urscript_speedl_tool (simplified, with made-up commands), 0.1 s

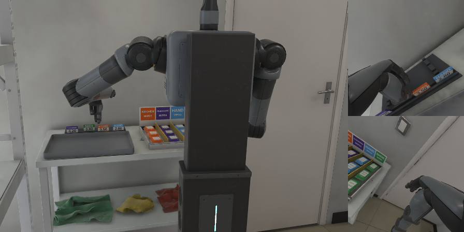R 391 259 1530, 0 100 0, -10 0 99, 96, tips 17 -13 122, 29 106 123, 6 107 125, -18 107 121. L -387 431 1639, 0 100 1, 28 1 -96, 16, tips 17 -31 123, 25 -63 125, 6 -63 125, -13 -40 67. Base. Camera 511, 0 24 97, 100 -2 0

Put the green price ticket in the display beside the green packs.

right: speedl(in_tool([0.000, 0.000, 0.000, 0.00, 0.00, 0.00]), a=5)
right: rq_move(0)
right: set_thumb([0.000, 0.000, 0.000])
right: set_index([0.000, 0.000, 0.000])
right: set_middle([0.000, 0.000, 0.000])
right: set_ring([0.000, 0.000, 0.000])
left: speedl(in_tool([-0.141, -0.030, -0.005, -0.11, -0.03, 0.01]), a=5)
left: rq_move(211)
left: set_thumb([0.000, 0.000, 0.000])
left: set_index([0.000, 0.000, 0.000])
left: set_middle([0.000, 0.000, 0.000])
left: set_ring([0.000, 0.000, 0.000])
set_base([0.000, 0.000, 0.00])
